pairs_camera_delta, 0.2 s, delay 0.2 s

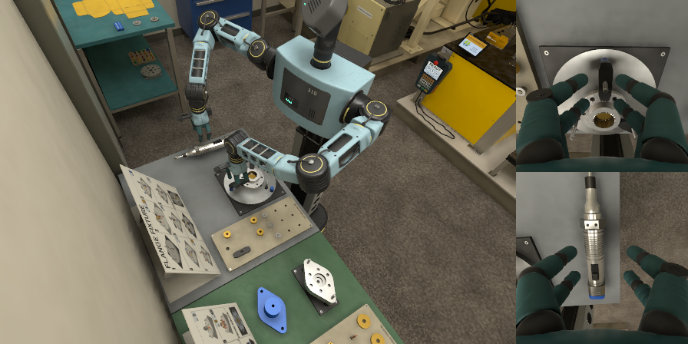R -247 -174 1323, -5 59 81, -43 -74 51, 59, tips 19 -38 131, 19 38 131, -19 37 131, -19 -38 131. L -86 28 1214, -5 59 81, -50 -71 49, 32, tips 18 24 131, 19 -24 131, -19 -24 131, -19 24 131. Base. Camera 1079, 5 -59 -81

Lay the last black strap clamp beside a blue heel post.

R: position x=+0 y=+0 z=+0 rotation rx=+0.0 ry=+0.0 rz=+0.1 grip=+1 thumb thumb_x=+0 thumb_y=+0 thumb_z=-1 index index_x=+0 index_y=+1 index_z=+0 middle middle_x=+0 middle_y=+1 middle_z=+0 ring ring_x=+0 ring_y=-1 ring_z=+0 | L: position x=+13 y=+67 z=-80 rotation rx=+0.0 ry=+0.3 rz=+0.4 grip=+1 thumb thumb_x=+0 thumb_y=+0 thumb_z=+0 index index_x=+0 index_y=+1 index_z=+0 middle middle_x=+0 middle_y=+0 middle_z=+0 ring ring_x=+0 ring_y=+0 ring_z=-1 | base forward=+0 left=+0 turn_left=+0.0
